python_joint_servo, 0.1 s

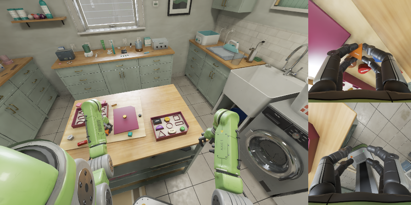R joints 1 -24 86 47 125 140 -119, 478 -226 87, 0 0 -100, -44 -90 0, 34, tips 18 -25 147, 18 25 147, -18 24 146, -18 -25 146. L joints 36 -2 43 71 121 148 65, 427 429 48, 0 1 -100, -94 33 0, 8, tips 19 12 146, 18 -11 146, -18 -13 146, -18 12 146. Torso joints 771. Base. Head 15 45. Camera 112 -13 744, 68 20 -70, 26 -97 -2
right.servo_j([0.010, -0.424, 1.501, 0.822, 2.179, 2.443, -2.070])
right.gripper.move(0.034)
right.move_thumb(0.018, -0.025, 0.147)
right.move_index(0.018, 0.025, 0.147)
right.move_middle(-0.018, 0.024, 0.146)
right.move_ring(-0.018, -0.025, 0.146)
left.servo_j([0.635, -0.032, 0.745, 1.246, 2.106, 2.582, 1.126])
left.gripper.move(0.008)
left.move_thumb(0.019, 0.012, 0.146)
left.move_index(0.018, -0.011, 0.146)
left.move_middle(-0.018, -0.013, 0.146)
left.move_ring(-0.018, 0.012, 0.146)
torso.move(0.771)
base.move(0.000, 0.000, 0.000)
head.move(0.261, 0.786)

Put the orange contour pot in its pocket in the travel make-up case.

right.gripper.move(0.035)
right.move_index(0.018, 0.026, 0.147)
right.move_middle(-0.018, 0.025, 0.146)
right.move_ring(-0.018, -0.024, 0.146)
left.servo_j([0.629, -0.068, 0.898, 1.170, 2.001, 2.712, 0.982])
left.gripper.move(0.000)
left.move_thumb(0.019, 0.009, 0.145)
left.move_index(0.018, -0.006, 0.144)
left.move_middle(-0.018, -0.008, 0.145)
left.move_ring(-0.018, 0.008, 0.144)
